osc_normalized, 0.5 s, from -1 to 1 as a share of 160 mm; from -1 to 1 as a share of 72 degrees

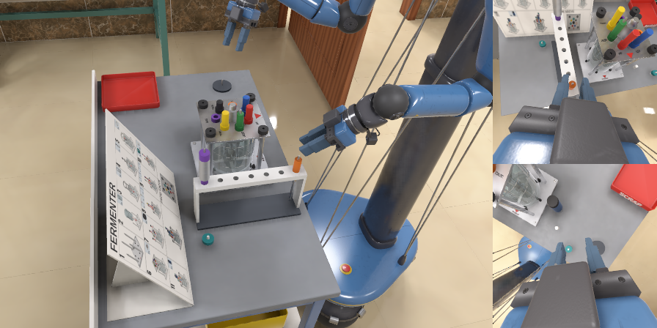R 474 -302 228, 33 27 -90, 64 -77 0, 40. L 401 190 236, 67 -24 -70, -33 -94 0, 25. Base. Camera 778 896 959, -21 -66 -72, -97 24 7

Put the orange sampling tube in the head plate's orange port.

[0.000, 0.000, 0.000, 0.000, 0.000, 0.000, 0.14, 0.019, -0.005, -0.106, 0.002, 0.007, 0.007, 0.48, 0.000, 0.000, 0.000]
